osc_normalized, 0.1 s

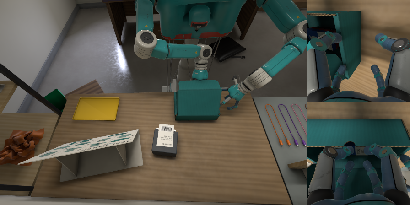R 418 -12 99, 48 -2 -88, 64 69 34, 30, tips 0 -22 123, 22 0 123, 0 21 124, -22 0 123. L 478 116 75, -2 -44 -90, -67 67 -32, 80, tips 0 46 123, 47 0 123, 0 -47 123, -47 0 123. Base. Camera 919 -212 810, -52 -6 -85, 0 100 -7

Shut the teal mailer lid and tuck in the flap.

[-0.004, -0.003, 0.000, -0.013, -0.009, -0.001, 0.53, 0.000, 0.000, 0.000, 0.000, 0.000, 0.000, 0.000, 0.000, 0.000, 0.000, 0.000, 0.000, 0.000, 0.000, 0.000, 0.000, 0.000, 0.000, -0.28, 0.000, 0.000, 0.000, 0.000, 0.000, 0.000, 0.000, 0.000, 0.000, 0.000, 0.000, 0.000, 0.000, 0.000, 0.000]
